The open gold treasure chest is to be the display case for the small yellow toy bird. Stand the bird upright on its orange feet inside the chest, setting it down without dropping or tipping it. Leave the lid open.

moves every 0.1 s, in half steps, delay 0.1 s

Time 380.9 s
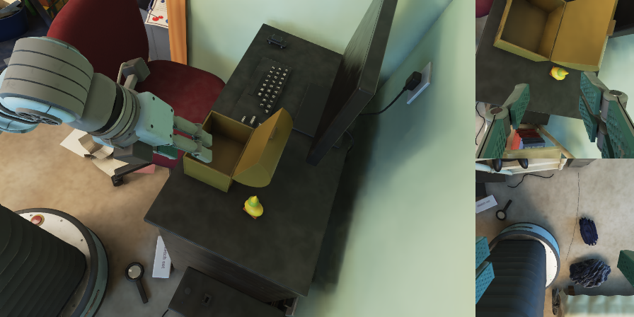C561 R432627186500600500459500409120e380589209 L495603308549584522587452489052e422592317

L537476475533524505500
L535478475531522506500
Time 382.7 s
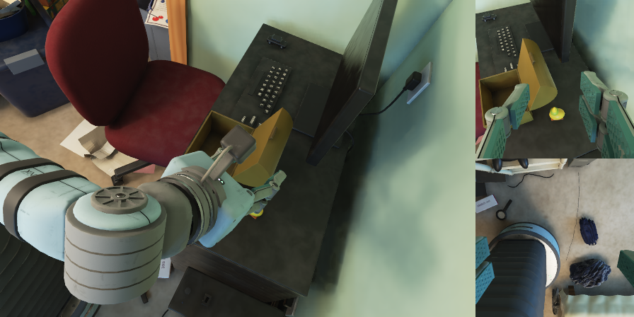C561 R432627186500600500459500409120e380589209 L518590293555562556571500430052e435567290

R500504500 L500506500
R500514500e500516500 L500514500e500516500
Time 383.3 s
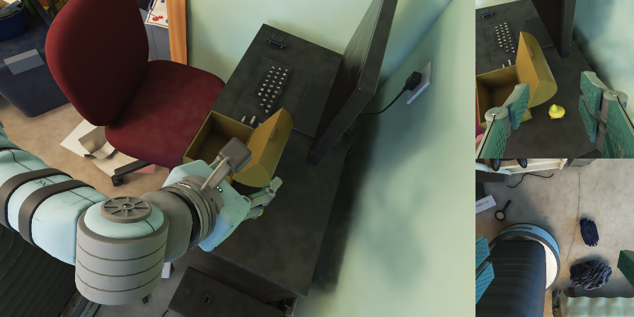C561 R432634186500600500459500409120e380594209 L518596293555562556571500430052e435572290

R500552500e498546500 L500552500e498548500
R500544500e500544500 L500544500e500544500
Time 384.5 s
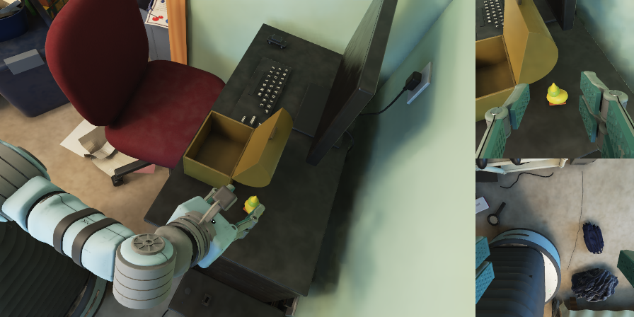C561 R432663186500600500459500409120e380622209 L518625293555562556571500430052e435600290

R498544502e500544500 L500546500e500546500
R498542500e500546500 L500544500e500544500
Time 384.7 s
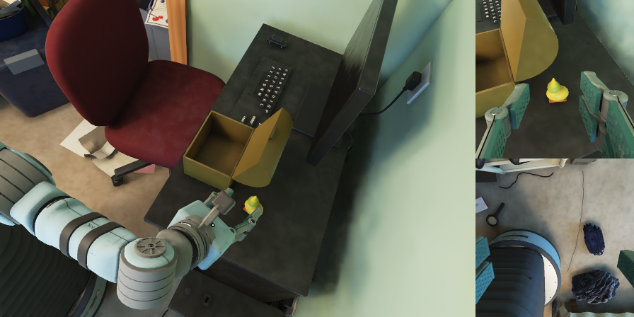C561 R432667186500600500459500409120e380626209 L518630293555562556571500430052e435604290

R500542500e500544500 L500542500e500544500
R500546500e500544500 L500544500e500546500
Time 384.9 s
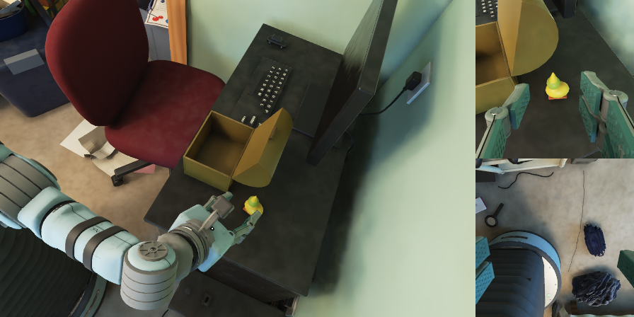C561 R432672186500600500459500409120e380631209 L518634293555562556571500430052e435609290

R500542500e500544500 L500540500e500544500
R500534500e502542500 L500534500e500542500
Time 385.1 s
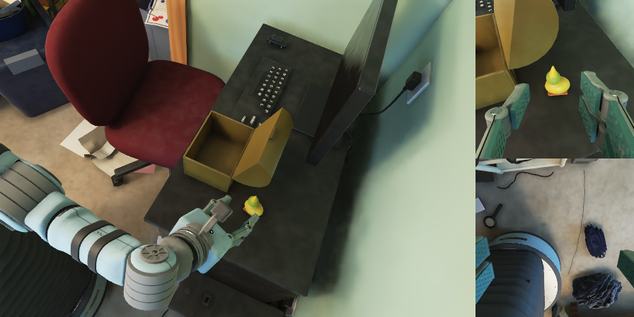C561 R432676186500600500459500409120e380635209 L518639293555562556571500430052e435614290

R500524500e504534499 L498526500e500536498
R500514500e502520500 L500514500e500520500
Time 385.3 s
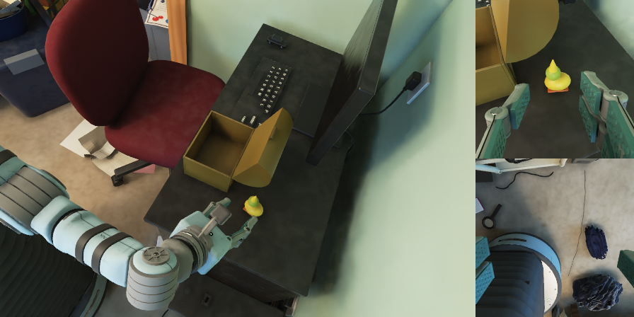C561 R432680186500600500459500409120e380640209 L518642293555562556571500430052e435618290

hold
hold
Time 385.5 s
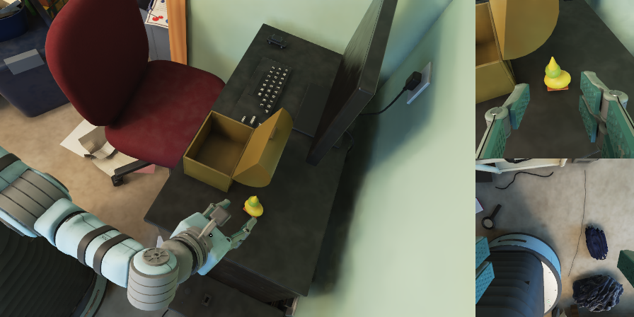C561 R432681186500600500459500409120e380642209 L518643293555562556571500430052e435621290

hold
hold
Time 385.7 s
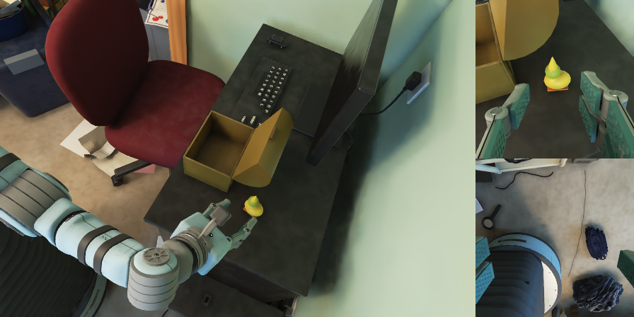C561 R432681186500600500459500409120e380642209 L518643293555562556571500430052e435620290

hold
L508510511
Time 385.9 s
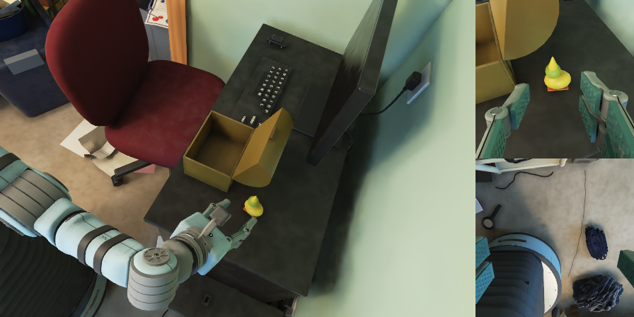C561 R432681186500600500459500409120e380642209 L518643293555562556571500430052e435620290

L517520522
L531534536
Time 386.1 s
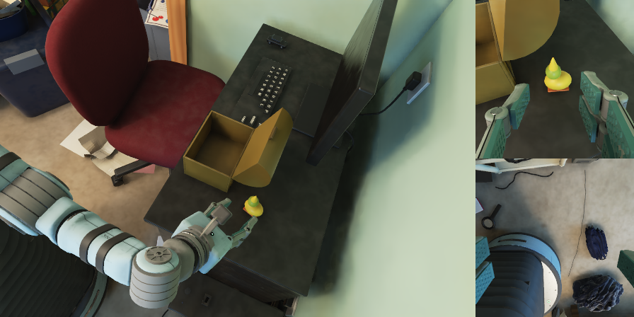C561 R432681186500600500459500409120e380642209 L519644294555562556572500430052e436620290

L541544547
L543546548
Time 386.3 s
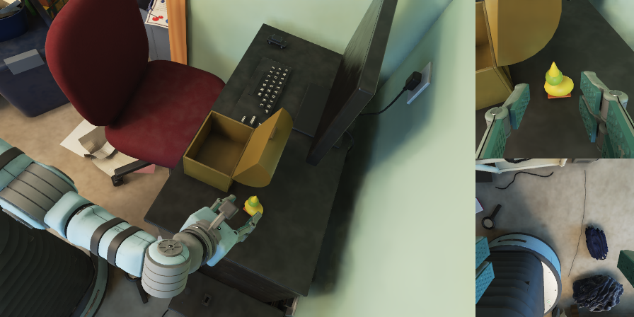C561 R432681186500600500459500409120e380642209 L522648298554562556572500430052e437620292

L538538541
L528528528500502498500
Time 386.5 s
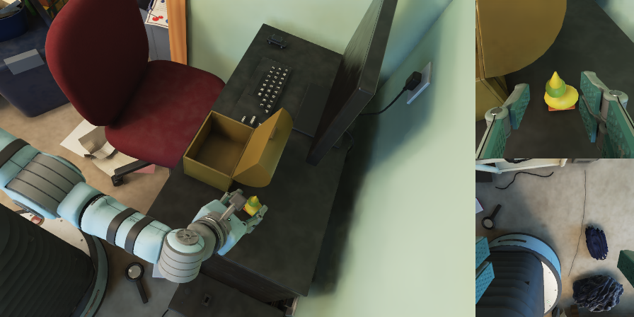C561 R432681186500600500459500409120e380642209 L527653303554562557572501431052e440617296

L519520520
L509510507
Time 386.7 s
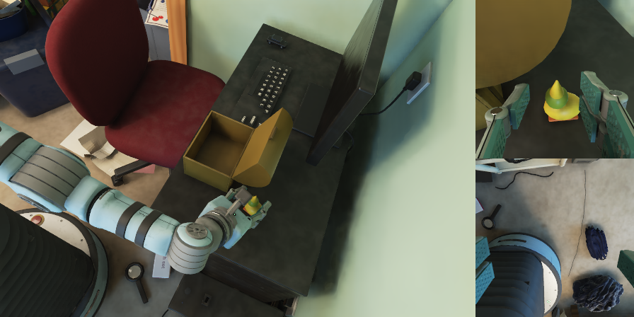C561 R432681186500600500459500409120e380642209 L529655306554561557572501431052e443614297

L504504501
hold
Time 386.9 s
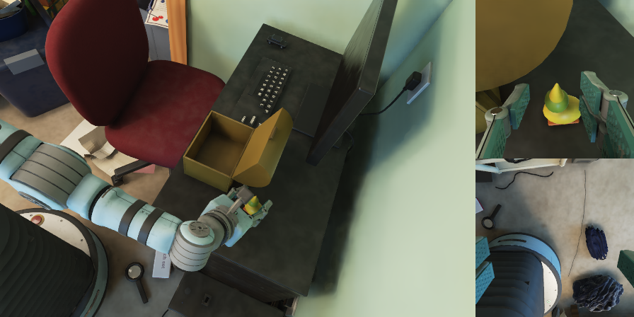C561 R432681186500600500459500409120e380642209 L530656307555562557572500430052e444613298

hold
hold
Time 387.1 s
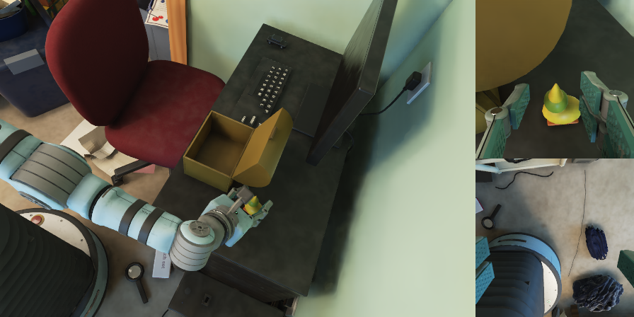C561 R432681186500600500459500409120e380642209 L530656307555562556572500430052e444613298

hold
hold
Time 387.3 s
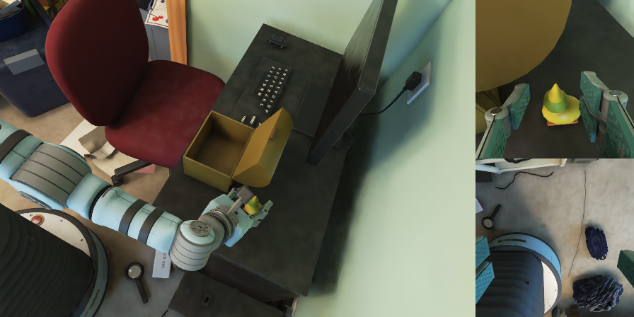C561 R432681186500600500459500409120e380642209 L530656307555562556571500430052e444613298

hold
hold
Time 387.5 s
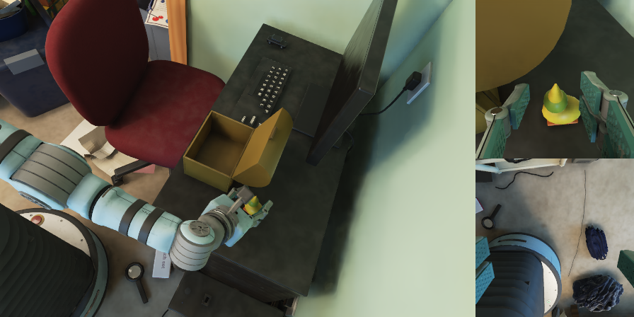C561 R432681186500600500459500409120e380642209 L530656307555562556571500430052e444613298

hold
hold
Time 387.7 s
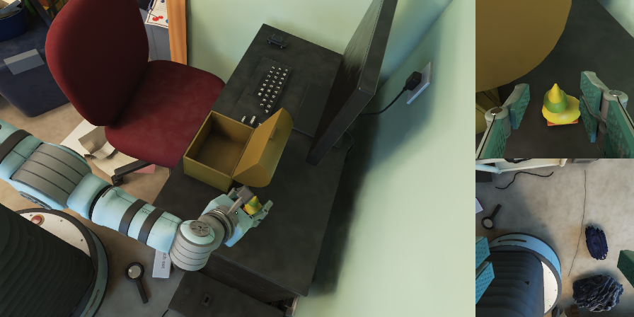C561 R432681186500600500459500409120e380642209 L530656307555562556571500430052e444613298

hold
hold
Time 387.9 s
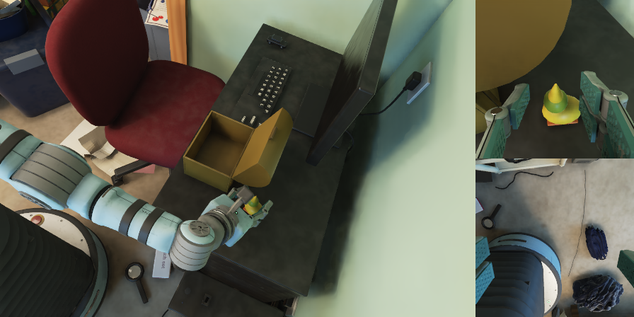C561 R432681186500600500459500409120e380642209 L530656307555562556571500430052e444613298

hold
L500500500500500500462
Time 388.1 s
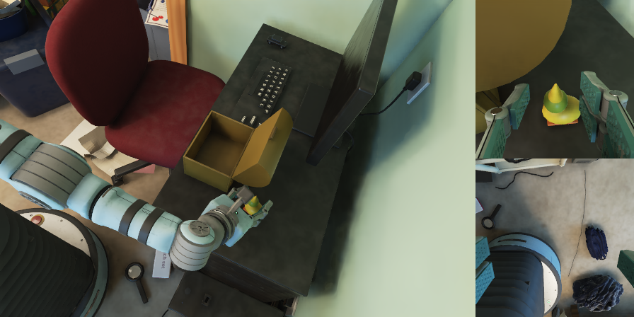C561 R432681186500600500459500409120e380642209 L530656307555562556571500430052e444613298

hold
hold
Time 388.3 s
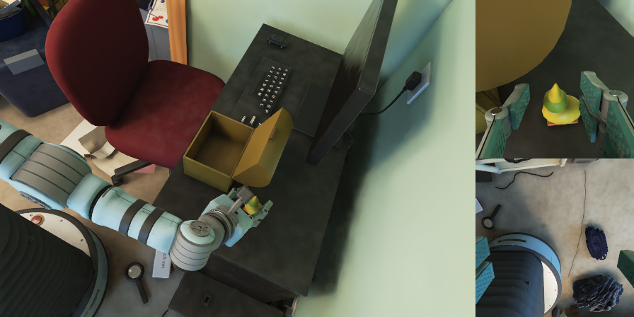C561 R432681186500600500459500409120e380642209 L530656307555562556571500430049e444613298

hold
hold
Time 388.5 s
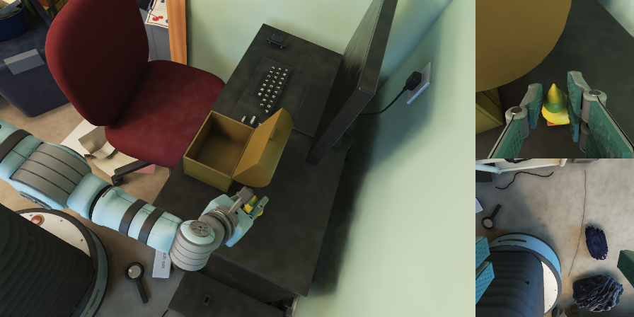C561 R432681186500600500459500409120e380642209 L530656307555562556571500430024e444613298

hold
L495494497
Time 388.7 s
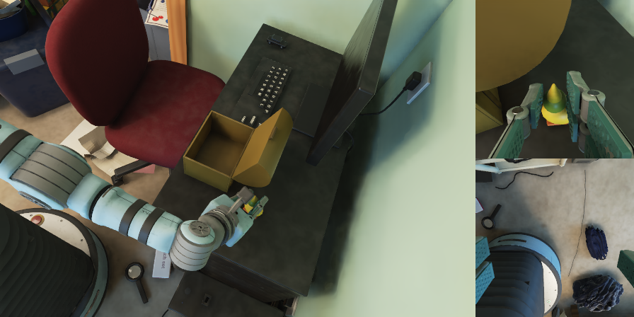C561 R432681186500600500459500409120e380642209 L530656307555562556571500430024e444613298

L488484486
L472470472500496500500
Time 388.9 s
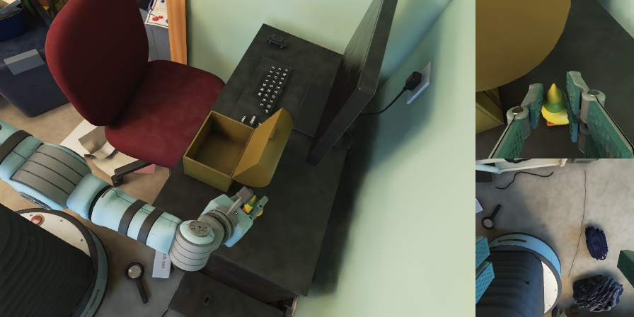C561 R432681186500600500459500409120e380642209 L530656306555562556571500430024e443613298

L450456459500492500500
L430446459500488500500
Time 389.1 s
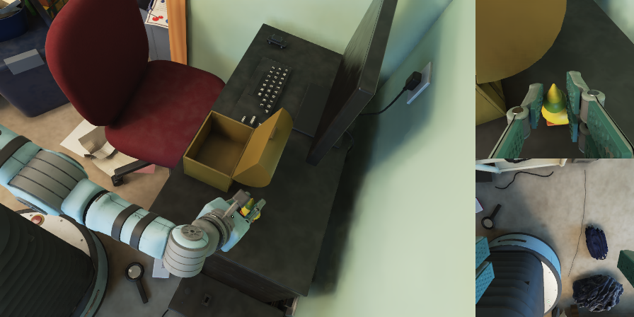C561 R432681186500600500459500409120e380642209 L527652303555562556572500431024e441616297

L416440476500482502500
L416438506502478502500
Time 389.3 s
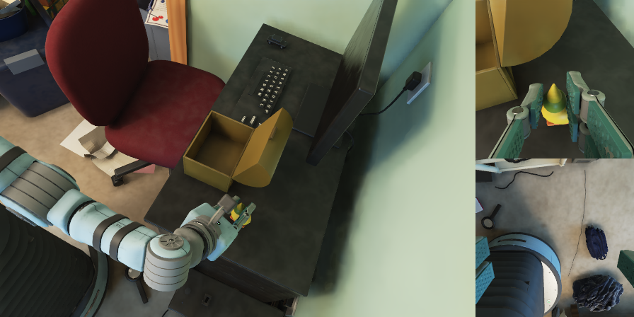C561 R432681186500600500459500409120e380642209 L519646298553563557574498433024e437621294

L431434542502478502500
R500498502 L450434572502482502500
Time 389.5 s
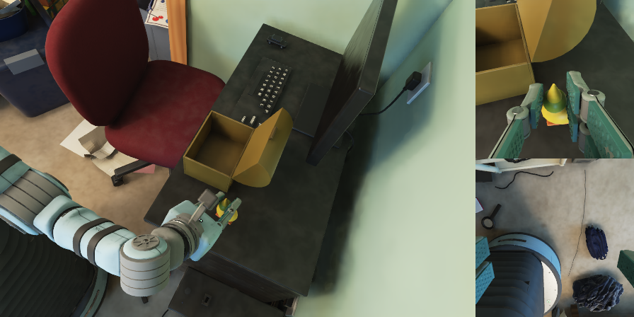C561 R432681185500600500459500409120e380642209 L511640299550563560578498438024e433625291

L470442591505484503500
L486452603504486501500
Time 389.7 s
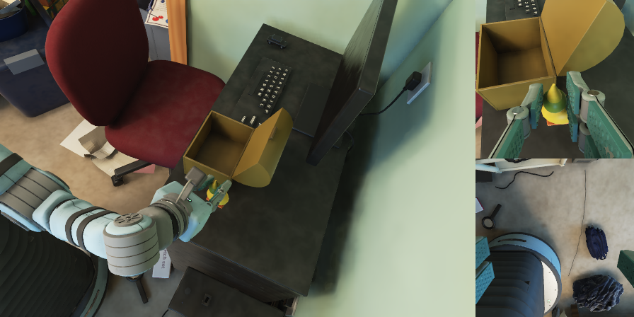C561 R432681186500600500459500409120e380642209 L506633307547563562581498441024e433627293

L504472611504488501500
L520490612502490500500
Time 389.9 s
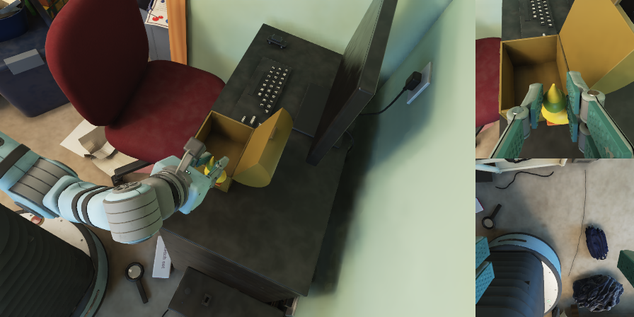C561 R432681186500600500459500409120e380642209 L505629318544563564583499444024e435628299

L530504609
L531512593500496500500
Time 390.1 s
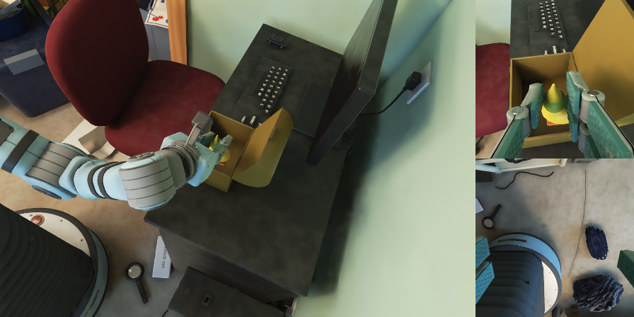C561 R432681186500600500459500409120e380642209 L508628329541563566585500448024e438628307

L526514571
L519510546
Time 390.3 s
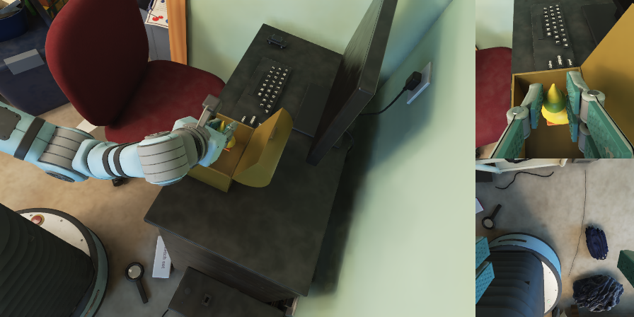C561 R432681186500600500459500409120e380642209 L511630339540563567586500449024e441627315

L509504521
hold
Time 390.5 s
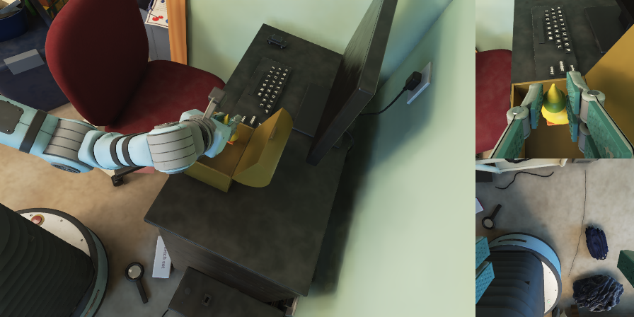C561 R432681186500600500459500409120e380642209 L513631342540563567586500449024e441627320

hold
hold
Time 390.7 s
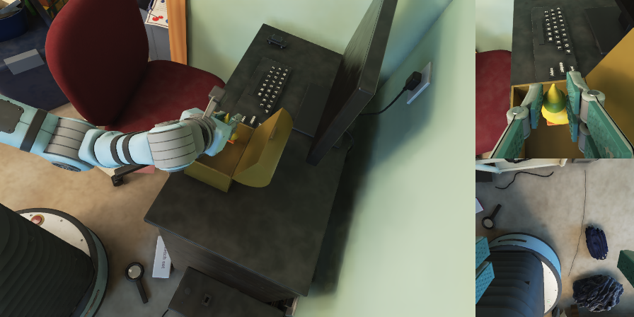C561 R432681186500600500459500409120e380642209 L513631343540563567586500448024e441627320

hold
hold
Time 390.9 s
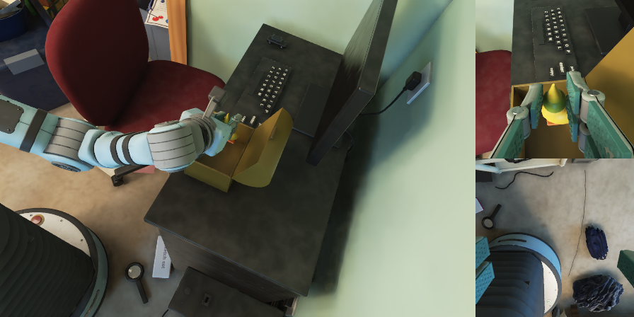C561 R432681186500600500459500409120e380642209 L513631343540563567586500448024e441627320

L500518500
L500542498502498500500
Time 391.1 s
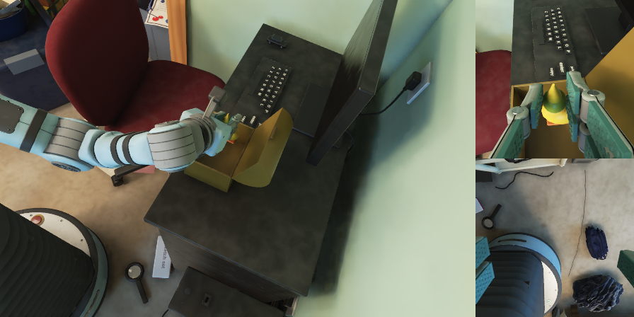C561 R432681186500600500459500409120e380642209 L513631343540563567586500448024e441627320

L500572498
L500592498
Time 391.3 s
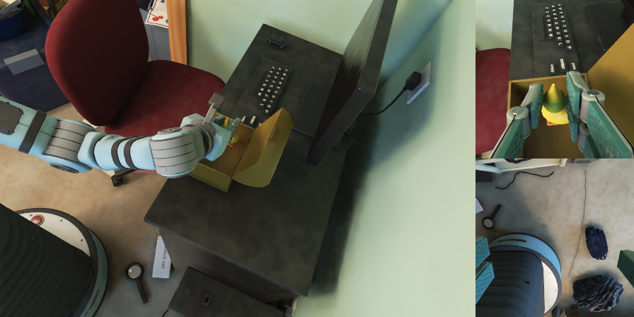C561 R432681186500600500459500409120e380642209 L513636342540562568586500449024e440629320

L498590500
L498572500
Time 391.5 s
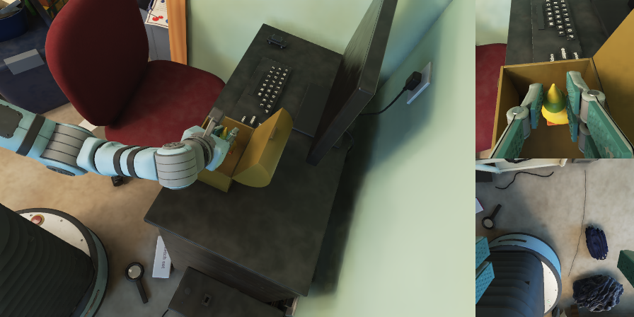C561 R432681186500600500459500409120e380642209 L513646342539562568586501450024e438632320

L498548498
L500526498
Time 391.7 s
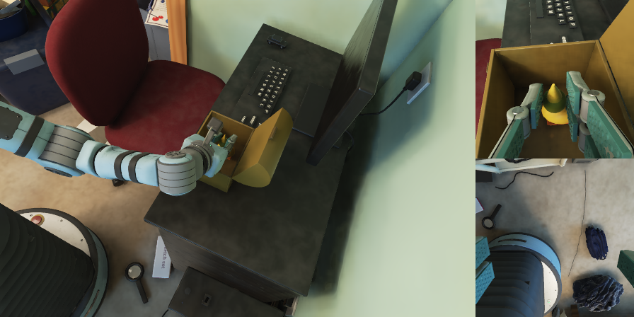C561 R432681186500600500459500409120e380642209 L513653342539562568586501450024e435635321

L500510498
L500504500
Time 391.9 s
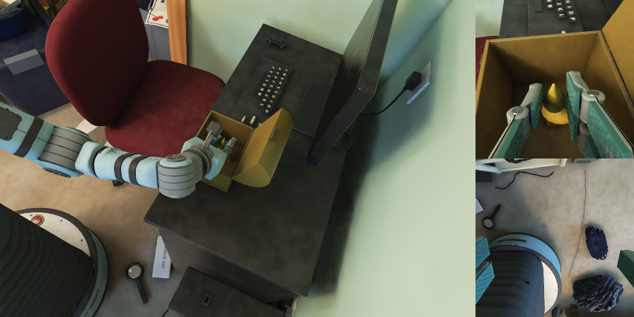C561 R432681186500600500459500409120e380642209 L513655342540562568586500449024e435635321

hold
hold
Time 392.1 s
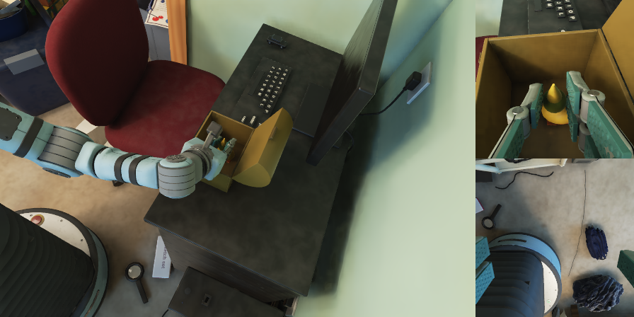C561 R432681186500600500459500409120e380642209 L513655342540562568586500449024e435636321

L498500500500500500518
hold
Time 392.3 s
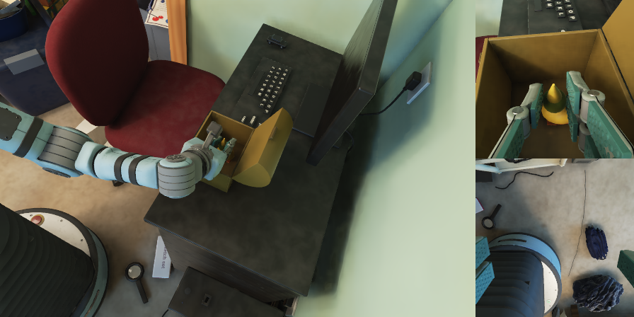C561 R432681186500600500459500409120e380642209 L513655342540562568586500449024e435636321

hold
hold
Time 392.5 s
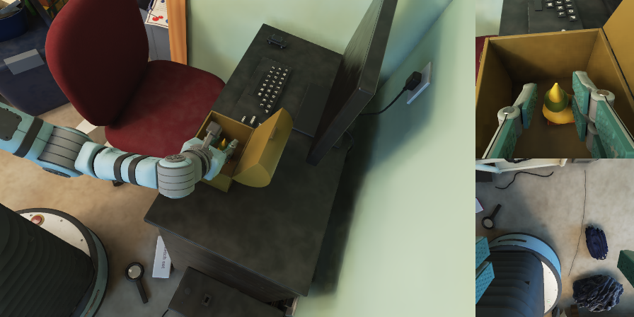C561 R432681186500600500459500409120e380642209 L513656342540562567586500449042e434636321

hold
hold
